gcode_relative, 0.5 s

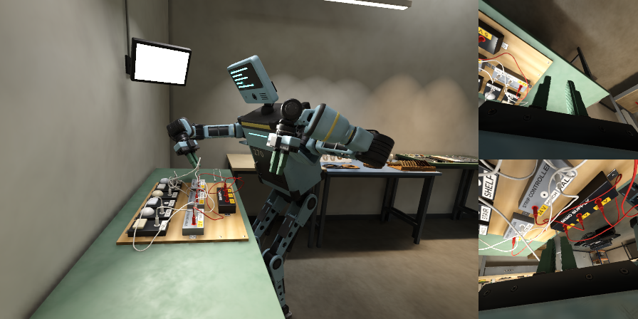R 507 15 178, -29 57 -77, -89 -45 0, 11. L 367 418 244, 20 1 -98, -3 100 0, 27. Base. Camera 880 1024 443, -50 -84 -21, -86 50 5

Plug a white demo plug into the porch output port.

T1 G91 G1 X4.1 Y20.7 Z-80.1 A4.8 B2.5 C9.3 S0.0
